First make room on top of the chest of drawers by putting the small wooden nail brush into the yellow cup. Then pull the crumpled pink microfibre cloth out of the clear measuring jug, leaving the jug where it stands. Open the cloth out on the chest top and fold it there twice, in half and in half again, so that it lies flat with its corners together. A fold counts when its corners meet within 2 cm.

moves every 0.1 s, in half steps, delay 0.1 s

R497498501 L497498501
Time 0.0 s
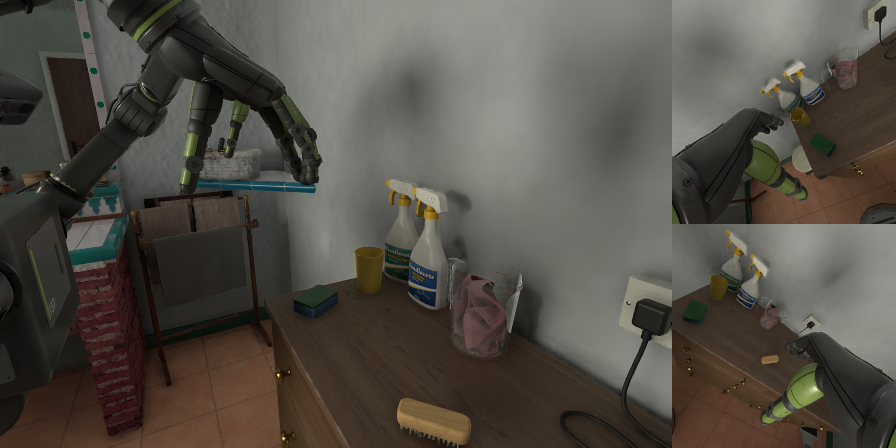C517 R478515341500600500589500546096t515488623i521606624m504606625r487607622l472604602e419501273 L463516423499600500411499454096t515512623i521394624m504394625r487393622l472396602e388496460

hold
Ri501500500r500489501l500498501
Ri502500500m501500500r500458494l502476507
Ri502500500m502500500r502437467l506446496
Rm502500500r503449447l507439468
Rr502477457l505461455
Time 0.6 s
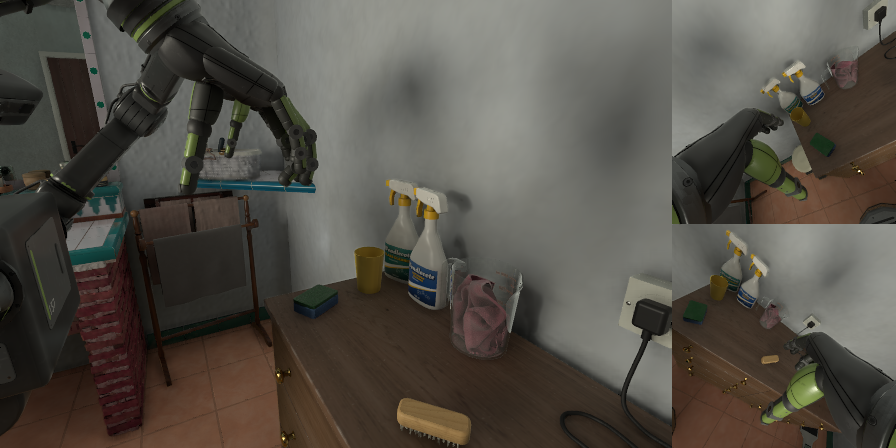C517 R478515341500600500589500546096t515488623i523605624m505606625r488563614l474577609e419501273 L463516423499600500411499454096t515512623i521394624m504394625r487393622l472396602e388496460

Rl501488464
Rr500500496l500500486
Rr500500498l501500497
Rr500500498l501500498
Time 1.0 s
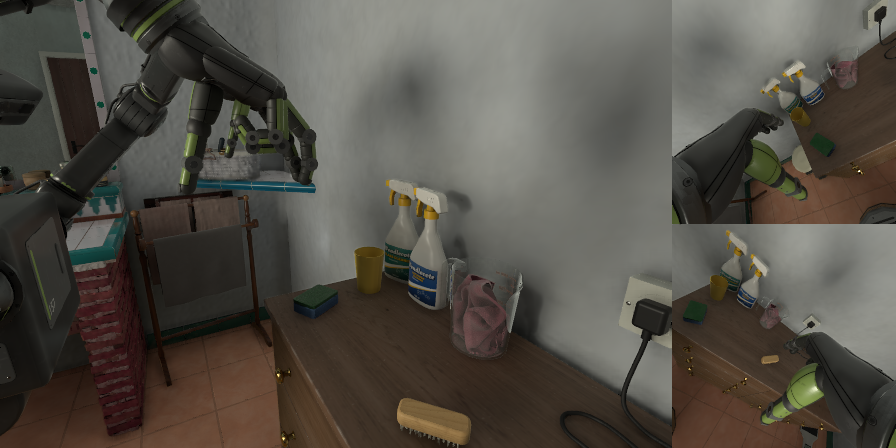C517 R478515341500600500589500546096t515488623i523606624m506606625r490540571l478538563e419501273 L463516423499600500411499454096t515512623i521394624m504394625r487393622l472396602e388496460

R497498505504502500500r500500498
R498498511513504501500r500500498
R501496514523506504500r500500498l500501499
R500494519531508507500
